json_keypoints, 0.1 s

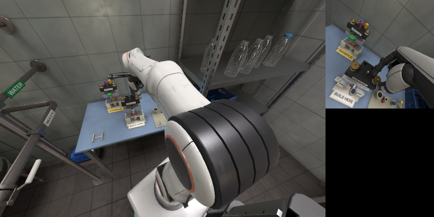R 541 -131 1032, 0 0 -100, 92 -39 0, 0, tips 3 50 177, 40 80 178, 9 63 97, -14 58 86, -31 58 77. Base. Camera 3 103 1461, 54 -46 -70, -65 -76 0
{"arm": {"points": [540.3, -131.0, 1152.5, 531.3, -126.9, 1032.4, 549.8, -134.7, 1032.5], "thumb": [3.0, 50.3, 176.7], "index": [39.8, 79.5, 178.1], "middle": [9.5, 63.2, 96.7], "ring": [-14.3, 58.1, 86.2], "little": [-30.8, 58.4, 77.3]}, "base": [0.0, 0.0, 0.000]}

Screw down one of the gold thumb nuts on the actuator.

{"arm": {"points": [540.2, -131.0, 1152.5, 531.1, -126.8, 1032.5, 549.9, -134.8, 1032.5], "thumb": [12.4, 58.4, 176.2], "index": [34.3, 70.8, 175.7], "middle": [9.5, 63.3, 96.8], "ring": [-14.4, 58.3, 87.0], "little": [-30.6, 58.4, 77.7]}, "base": [0.0, 0.1, 0.000]}
